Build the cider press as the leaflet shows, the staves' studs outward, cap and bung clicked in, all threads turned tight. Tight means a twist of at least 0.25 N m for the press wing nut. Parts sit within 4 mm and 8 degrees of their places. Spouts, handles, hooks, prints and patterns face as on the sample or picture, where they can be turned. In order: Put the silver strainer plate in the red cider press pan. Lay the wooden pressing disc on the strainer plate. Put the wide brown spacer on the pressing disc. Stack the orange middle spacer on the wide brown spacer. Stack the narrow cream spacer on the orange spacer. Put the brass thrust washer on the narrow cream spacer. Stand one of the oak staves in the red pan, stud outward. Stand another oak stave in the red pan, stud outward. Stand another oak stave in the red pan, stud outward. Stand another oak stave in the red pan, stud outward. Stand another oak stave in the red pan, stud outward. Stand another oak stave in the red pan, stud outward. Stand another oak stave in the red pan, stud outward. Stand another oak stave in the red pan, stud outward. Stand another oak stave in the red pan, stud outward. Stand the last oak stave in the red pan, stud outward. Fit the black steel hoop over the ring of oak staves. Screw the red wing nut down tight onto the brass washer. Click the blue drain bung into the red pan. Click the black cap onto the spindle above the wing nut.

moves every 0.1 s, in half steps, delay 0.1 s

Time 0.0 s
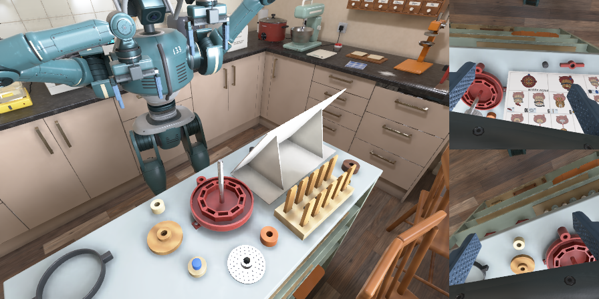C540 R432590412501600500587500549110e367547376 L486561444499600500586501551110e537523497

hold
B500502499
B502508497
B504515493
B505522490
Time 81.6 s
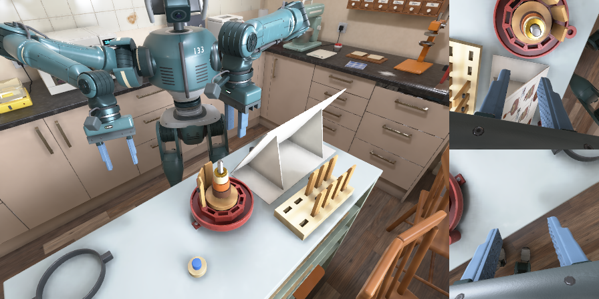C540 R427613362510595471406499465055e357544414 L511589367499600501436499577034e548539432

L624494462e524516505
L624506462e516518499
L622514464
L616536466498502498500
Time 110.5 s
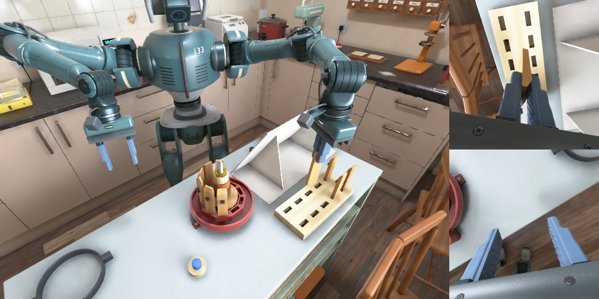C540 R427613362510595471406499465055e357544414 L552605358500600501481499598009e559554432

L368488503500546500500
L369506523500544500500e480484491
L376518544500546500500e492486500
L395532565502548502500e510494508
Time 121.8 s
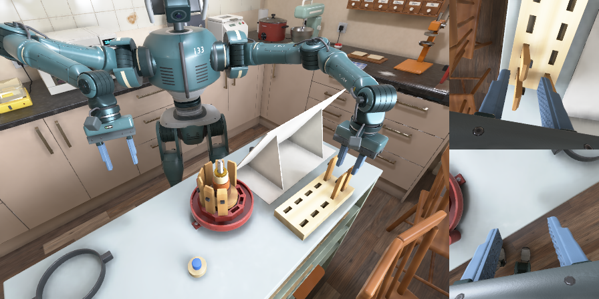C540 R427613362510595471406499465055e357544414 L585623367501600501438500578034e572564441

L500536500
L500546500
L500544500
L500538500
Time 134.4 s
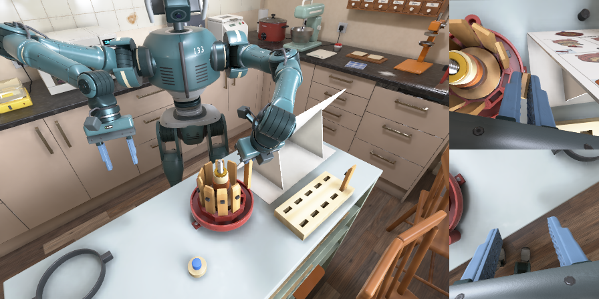C540 R427613362510595471406499465055e357544414 L511619371481586548592499539009e540567418

L480522493
L494510498
hold
hold
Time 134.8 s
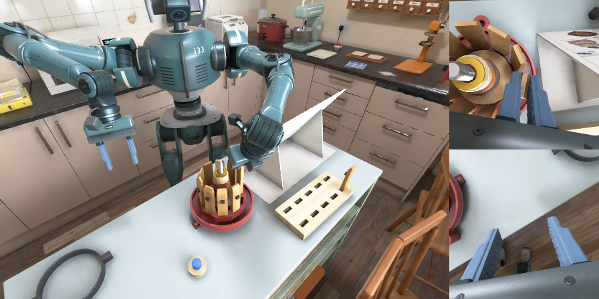C540 R427613362510595471406499465055e357544414 L509622370481586548592499539009e538568417

L500510500500502498500
L500520500
L500528500502502498500
L502532500
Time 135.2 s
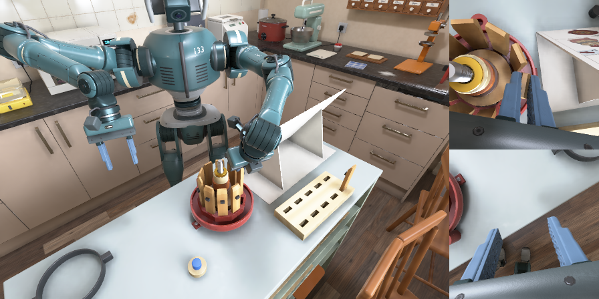C540 R427613362510595471406499465055e357544414 L508625371482586549593498538009e537570416

L502520500
hold
L500502500
hold
R500502498500502500484 L500502500500500500512
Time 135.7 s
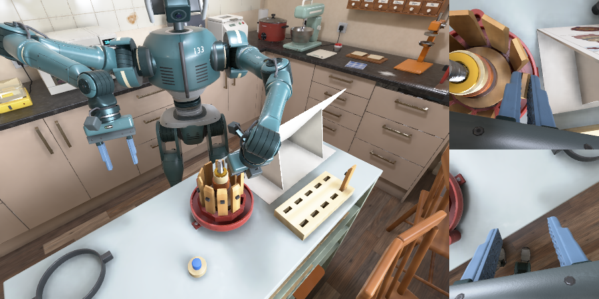C540 R427613362510595471406499465055e357544414 L509628371482586549593498538009e537572416

R497510488502510500500
R491522474506522502500
R486540453510540502500
R483554435514554503500e542534456 L502496496
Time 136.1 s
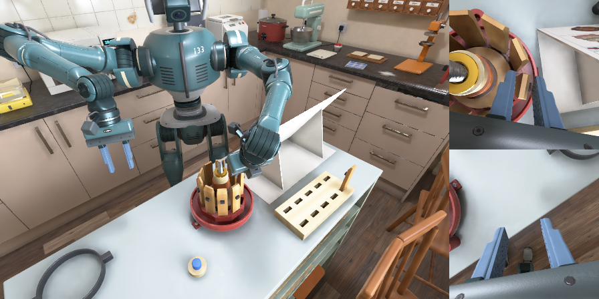C540 R425616358506596472403499476039e361545411 L509628371482586549593498537021e537572416

R480566421518568501500e553548449 L505482488
R476574413518576499500 L507468480500498500513
R478574413518576497500 L517464481498492500500
R480572415516574495500 L529470485496486498500
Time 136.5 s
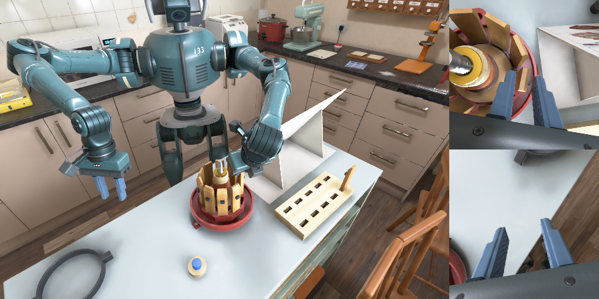C540 R421631341495599485404499527039e374557399 L510623368482586548592498539027e534570415

R484564423514568493500 L550482495492470496500
R487556431510558491500 L570494501488454493500e594470541
R491542445506546492500 L594500509485440489500
R494530462504532494500 L614502510485428485500
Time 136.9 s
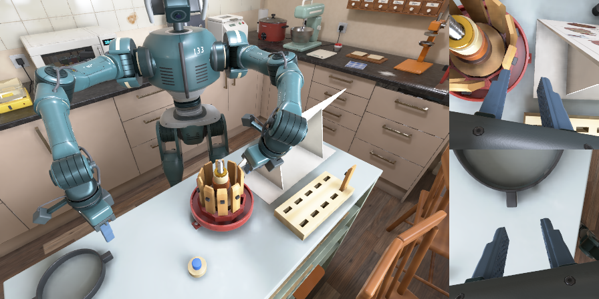C540 R417644326497600498427499568039e390572393 L522620367474590536579498562034e551565423

R497516478502518496500 L624502510485420483500
L630502510487418481500
R500500498 L632504513491418478500
L631506515495418476500e549486563
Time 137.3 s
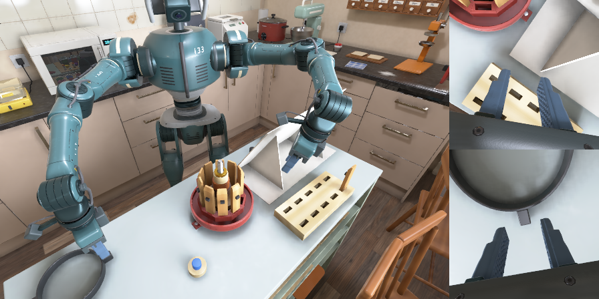C540 R416647322499600500435499576039e394577392 L549621369474596510530499595034e571562440

L633506515499418476500e534486550
L633506517501418476500e524492537
L625506516503424478500e513494521
L611506516507432480500e506508508
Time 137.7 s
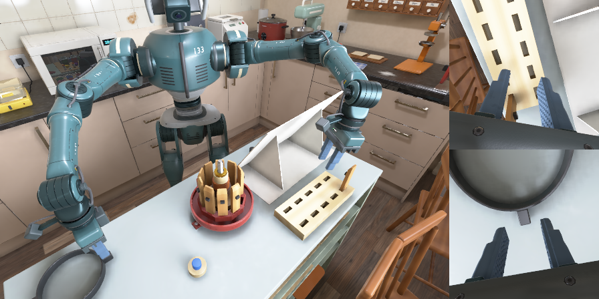C540 R416647322499600500435500576039e394577392 L578622373490599498470499595034e576560449

L585504512507448484500
L558504509506464490500
L530502505504480494500
L510500502
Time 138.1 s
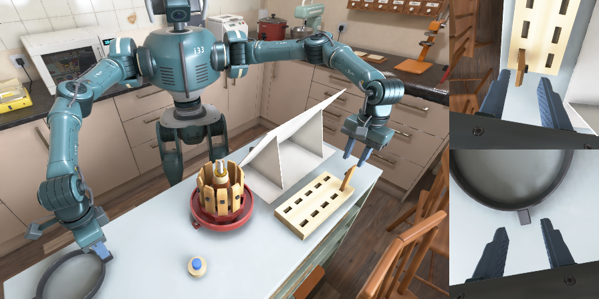C540 R416647322499600500435500576039e394577392 L595623375500600500439499579034e576562447

L502500500
hold
hold
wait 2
R502502500
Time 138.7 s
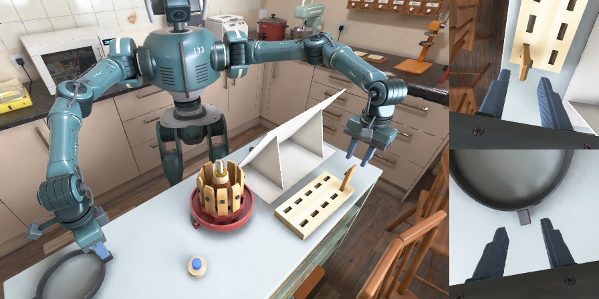C540 R416647322499600500435500576039e394577392 L595623375500600501438500578034e576562447

hold
hold
L500502500500500500488
L500518500
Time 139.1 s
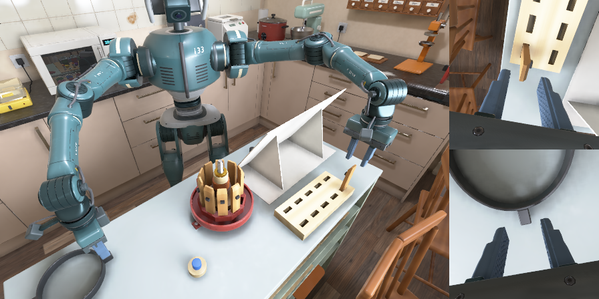C540 R417647322499600500435500576039e394577392 L595623375500600501438500578029e576562447

L500536500
L500544500
L500544500
L500538500
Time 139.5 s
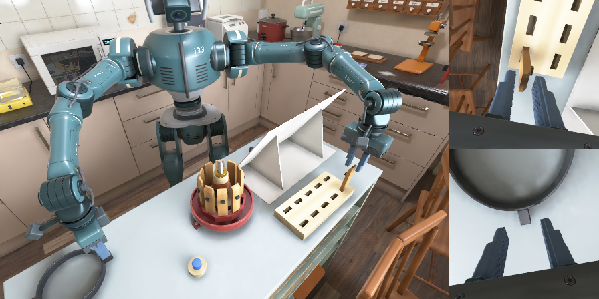C540 R417647322499600500435500576039e394577392 L595632375500600501438500578022e577565447

L500528500
L500516500
hold
hold
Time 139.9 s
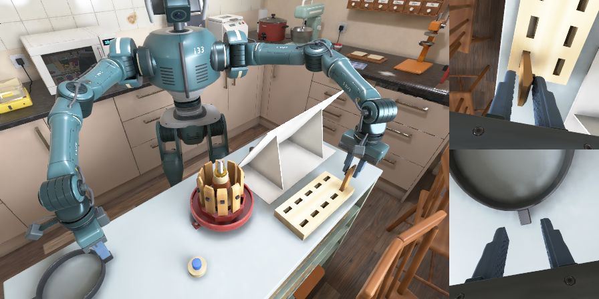C540 R417647322499600500435500576039e394577392 L595636375501600501438500578022e577567446

hold
L500500500500500500478
hold
hold
hold
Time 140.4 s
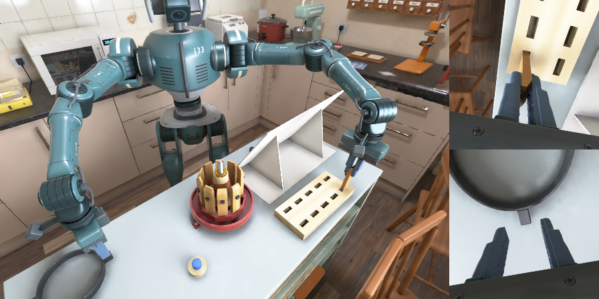C540 R417647322499600500435500576039e394577392 L595636376500600501438500578009e577567446

hold
hold
L500488500
L500468500
L496458498498504500500
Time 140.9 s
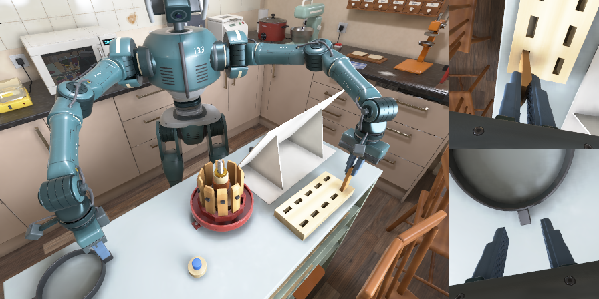C540 R417647322499600500435500576039e394577392 L595633375500600501438499578009e577566447

L486460493500512500500
L469468484500528500500
L445478471500548500500
L426482464500564500500
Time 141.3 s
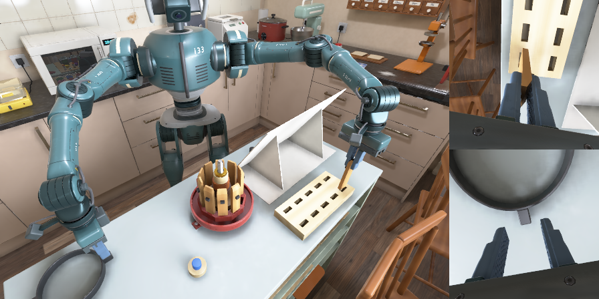C540 R417647322499600500435500576039e394577392 L589626372500600500455500590009e575563445

L410482457500576500500
L406482453500582500500
L404482453502584500500e454488454
L404484459502584500500
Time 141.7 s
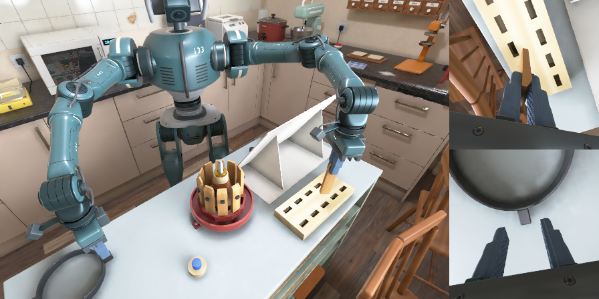C540 R417647322499600500435500576039e394577392 L569622362501600501514499599009e567561437

L404486467500584500500
L401490477500584500500
L399492487500584500500
L396494495500584502500
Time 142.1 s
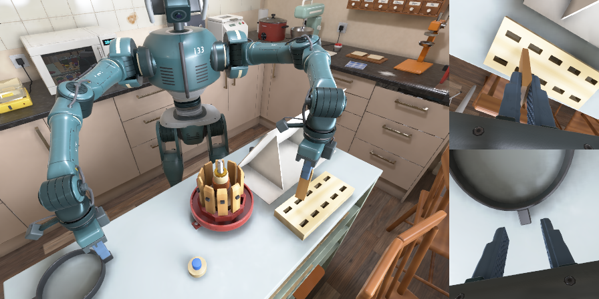C540 R417647322499600500435500576039e394577392 L547619357501600501569499572009e560560430

L396498503500586500500
L395500509500584500500e473490483
L393500511500584500500
L399500509500578500500
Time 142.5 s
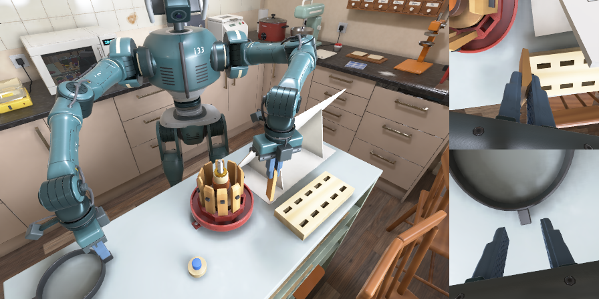C540 R417647322499600500435500576039e394577392 L524619358501600500599499516009e554558427

L414502508500568500500
L438510507500550502500
L466522504500528502500
L486522501500512500500
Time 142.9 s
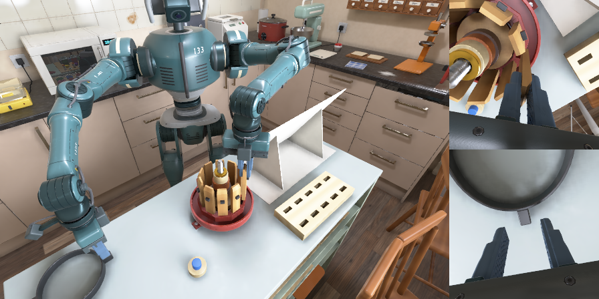C540 R417647322499600500435500576039e394577392 L510621360501600500598499478009e549560423

L496512500
hold
hold
R500516500500500500488 L500508500
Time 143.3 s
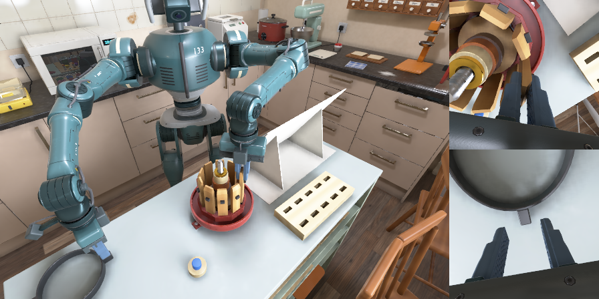C540 R417647322499600500435500576039e394577392 L510623360501600500597499477009e549560423

R500536500 L500516502
R500546502 L500522502
R500544500 L502524500
R500538500 L502524500
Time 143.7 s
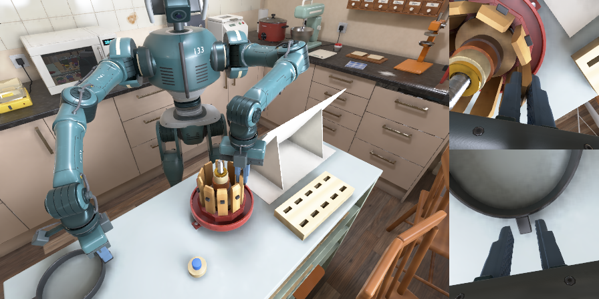C540 R416656322499600500435499576027e396582392 L510627360501600500597499477009e549562423

R500528500 L502522500
R500514500 L500514500
hold
hold
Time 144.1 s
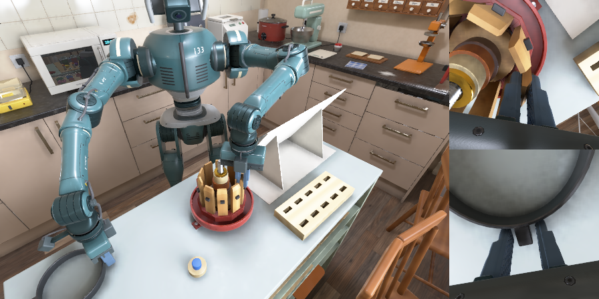C540 R417660322499600500435500576027e398585392 L510630360501600500597499477009e549564422

R500500500500500500473
hold
hold
hold
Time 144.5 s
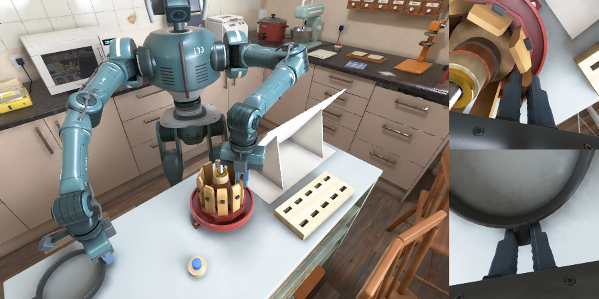C540 R417660322499600500435500576016e398585392 L510630360501600500597499477009e549564422

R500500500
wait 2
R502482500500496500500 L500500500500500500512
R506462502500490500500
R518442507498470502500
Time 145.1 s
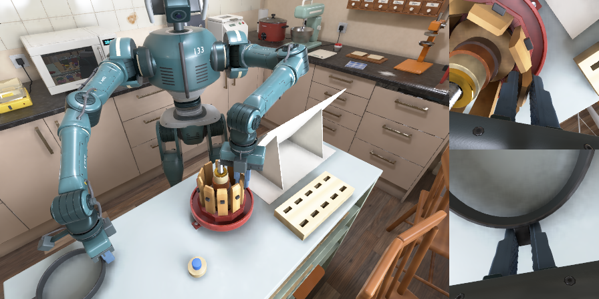C540 R417656322499600500432499574015e396582392 L510630360501600500597499477021e549564422

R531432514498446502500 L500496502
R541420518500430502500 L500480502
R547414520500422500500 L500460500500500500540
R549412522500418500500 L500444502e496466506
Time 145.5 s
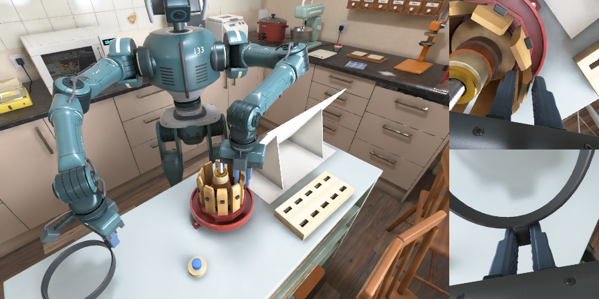C540 R426640326499600500406499533015e393571392 L510626360501600500597499477030e549562423

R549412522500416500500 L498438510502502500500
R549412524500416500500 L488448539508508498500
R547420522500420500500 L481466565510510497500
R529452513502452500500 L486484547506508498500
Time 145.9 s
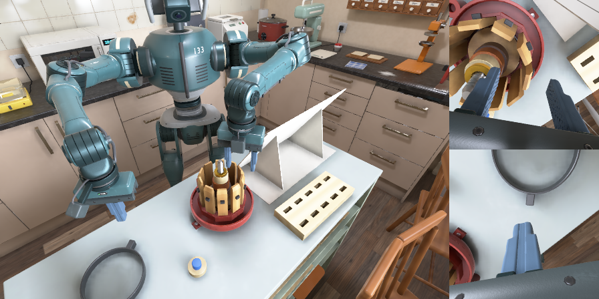C540 R436621331499600499404499473000e395561394 L507615367502600504596499472061e551555426

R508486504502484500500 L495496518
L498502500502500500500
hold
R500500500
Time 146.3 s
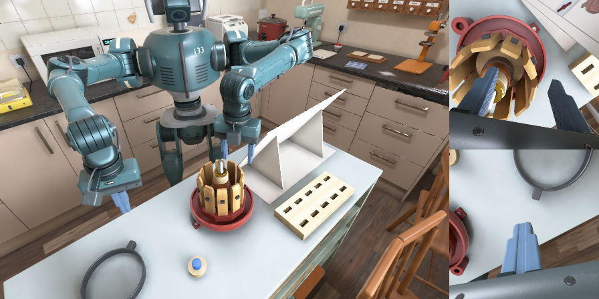C540 R437620331499600500406499466000e396561394 L507615370503600505596499471061e551555426

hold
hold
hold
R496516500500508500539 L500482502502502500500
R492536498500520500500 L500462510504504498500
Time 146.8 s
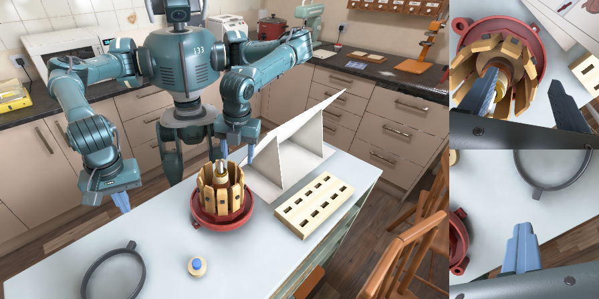C540 R437620331499600500406499467000e396561394 L507615370503600505596499471061e551554426

R484562495500534500500 L498444532508510496500
R478582495500546500500 L497436558512514497500
R476590495500550500500 L494448590512514497500
R480586495498548500500 L492468614512514495500e534472538
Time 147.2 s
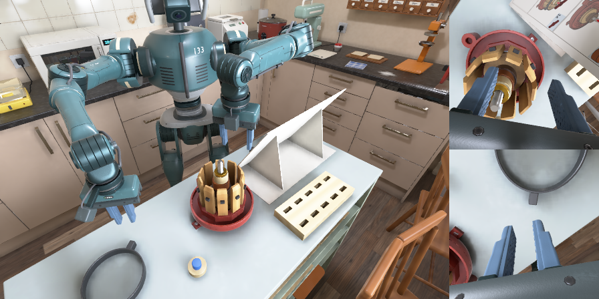C540 R433634330499600500400499494031e394569393 L506602379505599511593499464061e554548430

R484566495498536500500 L494486626514514495500e536476540
R488544497500524500500 L496498630514514495500e534484538
R494520498500512500500 L506512628514514495500e538496538
R500506500 L518526623514514493500e540506536
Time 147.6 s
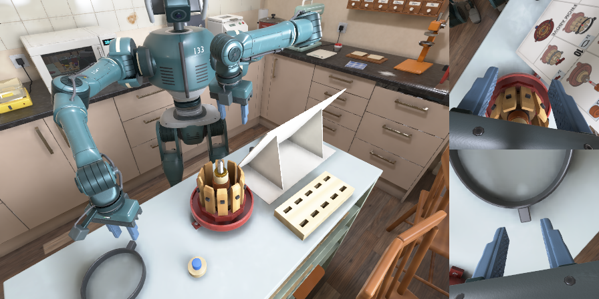C540 R430647329499600500402499518039e393574392 L505600405511598519589499454061e562545439

L534542612514516493500e546518536
L549558601514516493500e548528536
L562572583512514493500e550540539
L571580570512514493500e550548541
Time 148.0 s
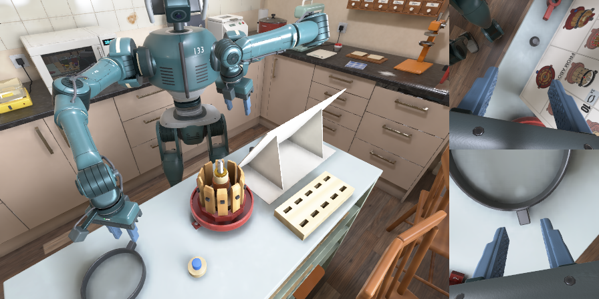C540 R430647329499600500402499518039e393574392 L513610428519595526583499444061e572550447

L575584562512512493500e548550544
L577584558510512493500
L577584558510514493500
L575582556510514493500
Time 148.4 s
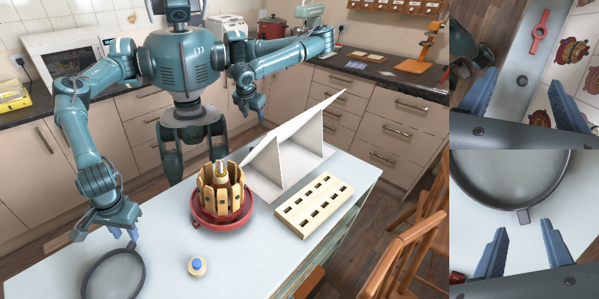C540 R430647329499600500402499518039e393574392 L528626440526591531578500437061e580559455

L570574550508512492500
L560566545506510492500
L544548534504508492500
L529530521504506496500
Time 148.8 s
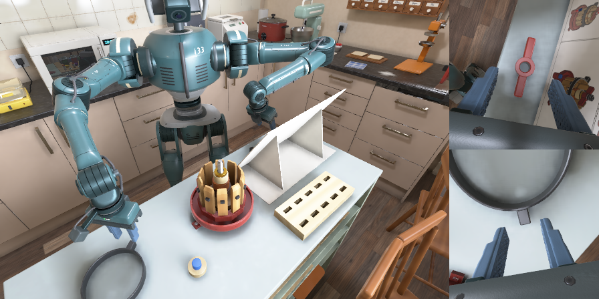C540 R430647329499600500402499518039e393574392 L544644453534587535571500430061e587572469

L514514509
hold
hold
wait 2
R500518500500500500488
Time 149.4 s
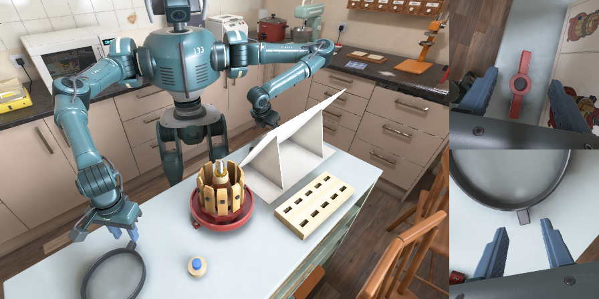C540 R430647329499600500402499518039e393574392 L547646455536586535570501428061e588573470

R500536500
R500546500
R500544500
R500538502
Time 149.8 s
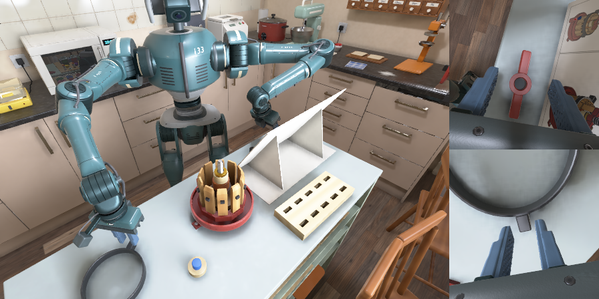C540 R430655329499600500402499518027e395579392 L547646455536586535570501428061e588573470

R500528500
R500516500
hold
R500500500
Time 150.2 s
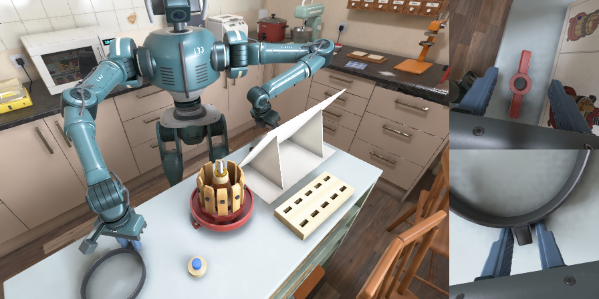C540 R430660330499600500402499518027e396581392 L547646455536586535570501428061e588573470

hold
R500500500500500500473
R500500500
hold
hold
